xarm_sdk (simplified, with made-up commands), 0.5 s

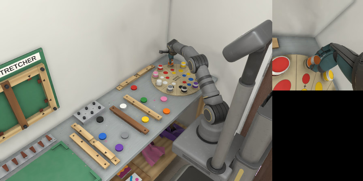R 581 -341 44, 0 0 -100, 50 -87 0, 30, tips 13 17 104, 17 59 105, 4 59 105. Base. Camera -224 878 1019, 52 -55 -65, -74 -68 -1
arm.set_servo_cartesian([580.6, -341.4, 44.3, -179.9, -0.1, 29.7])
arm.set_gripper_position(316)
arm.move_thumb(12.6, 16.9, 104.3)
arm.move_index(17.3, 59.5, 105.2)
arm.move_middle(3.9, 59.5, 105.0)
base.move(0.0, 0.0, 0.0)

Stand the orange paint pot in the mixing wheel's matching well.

arm.set_servo_cartesian([579.5, -340.0, 30.4, -179.9, -0.1, 29.7])
arm.set_gripper_position(155)
arm.move_thumb(13.5, 30.7, 101.3)
arm.move_index(17.1, 51.0, 103.2)
arm.move_middle(3.7, 53.9, 103.3)
base.move(-0.1, -0.1, 0.0)
